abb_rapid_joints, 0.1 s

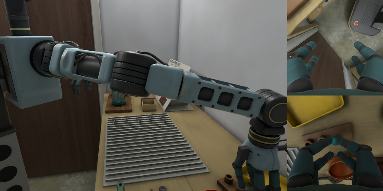R joints 68 89 -89 39 -73 76 -99, 264 -760 831, 0 0 -100, -67 -74 0, 8, tips 18 -13 129, 19 11 128, -19 12 129, -19 -11 129. L joints 84 62 -89 126 -95 88 -101, 383 202 880, 0 0 -100, -97 -26 0, 80, tips 19 48 131, 19 -48 131, -19 -48 131, -19 48 131. Torso joints 640. Base. Camera -188 -791 1201, 72 62 -32, 65 -76 -1
T_ROB_R: MoveAbsJ [68.0,89.1,-89.3,39.5,-73.4,76.4,-99.4], vmax, fine, tool0;
T_ROB_R: g_MoveTo 7.6;
T_ROB_R: Set_thumb [18.5,-13.1,129.5];
T_ROB_R: Set_index [18.6,10.7,128.5];
T_ROB_R: Set_middle [-18.6,12.4,128.8];
T_ROB_R: Set_ring [-18.6,-10.6,128.5];
T_ROB_L: MoveAbsJ [83.9,61.7,-88.7,126.0,-95.0,88.5,-100.6], vmax, fine, tool0;
T_ROB_L: g_MoveTo 79.9;
T_ROB_L: Set_thumb [19.0,48.0,131.2];
T_ROB_L: Set_index [18.6,-48.0,131.3];
T_ROB_L: Set_middle [-18.6,-48.1,131.5];
T_ROB_L: Set_ring [-18.6,48.2,131.4];
Set_torso [639.9];
Set_base [0.0,0.0,0.0];

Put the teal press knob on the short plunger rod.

T_ROB_R: MoveAbsJ [65.5,87.1,-90.8,36.5,-70.0,74.2,-99.0], vmax, fine, tool0;
T_ROB_R: g_MoveTo 4.4;
T_ROB_R: Set_thumb [18.5,-10.8,128.7];
T_ROB_R: Set_index [18.6,7.3,127.0];
T_ROB_R: Set_middle [-18.6,8.8,127.2];
T_ROB_R: Set_ring [-18.6,-7.3,127.1];
T_ROB_L: g_MoveTo 80.4;
T_ROB_L: Set_thumb [19.0,48.2,131.2];
T_ROB_L: Set_index [18.6,-48.3,131.2];
T_ROB_L: Set_middle [-18.6,-48.4,131.4];
T_ROB_L: Set_ring [-18.6,48.0,131.3];
Set_base [0.0,0.2,0.0];
